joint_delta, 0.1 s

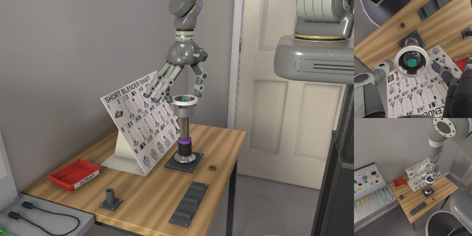R joints -57 43 -59 134 -102 -48 86, 444 30 1043, 2 2 -100, 59 81 2, 94, tips 0 -60 176, 30 123 158, 0 57 178, -30 122 159. Torso joints 949. Base. Camera 142 885 1326, 33 -86 -38, -94 -35 -1

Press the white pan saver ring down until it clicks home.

R485501486495477487531499t500501500i500501499m500500500r500502498 B500500500
